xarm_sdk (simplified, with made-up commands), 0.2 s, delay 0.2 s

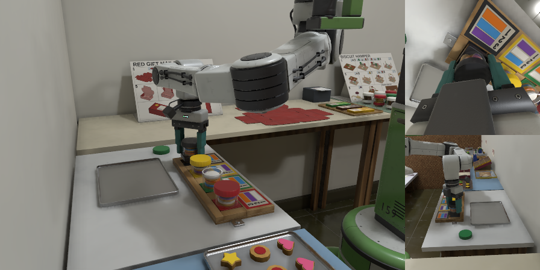R 673 -66 54, 0 0 -100, -80 61 0, 58. Base. Camera 811 800 372, -19 -94 -30, -98 20 -1
arm.set_servo_cartesian([672.6, -65.7, 54.5, -179.9, 0.1, -127.3])
arm.set_gripper_position(524)
base.move(0.0, 0.0, 0.0)

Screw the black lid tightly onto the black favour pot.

arm.set_servo_cartesian([672.2, -65.0, 44.8, -179.9, 0.1, -127.3])
arm.set_gripper_position(493)
base.move(0.1, -0.1, 0.0)
